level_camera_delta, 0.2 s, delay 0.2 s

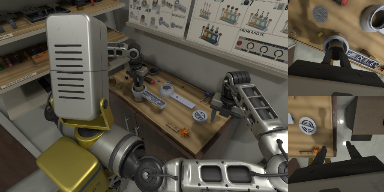R 269 553 429, 0 100 0, 82 0 -58, 63. L -79 572 729, 0 100 0, 82 0 -58, 24. Base. Camera 683, -6 67 74, 100 9 0

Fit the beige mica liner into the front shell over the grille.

L500505500500500500504 B500500500
